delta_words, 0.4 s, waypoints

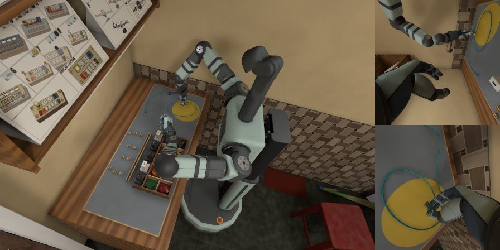R 90 1160 1018, 23 88 -41, 10 40 91, 11, tips 14 25 105, 20 49 105, 6 49 105, -8 36 47. L -43 978 708, -58 65 49, -25 43 -87, 32, tips 13 -17 104, 20 -62 105, 5 -62 106, -8 -34 55. Base. Camera 1224, 8 81 58, 99 -10 0

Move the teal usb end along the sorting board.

R right 61 down 3 near 14 tipaway 6 cw 24 tipright 8 close 11t500513496i499496499m499493497r500500500 L right 0t500500500i500500500m500499499r500500500 B500500500
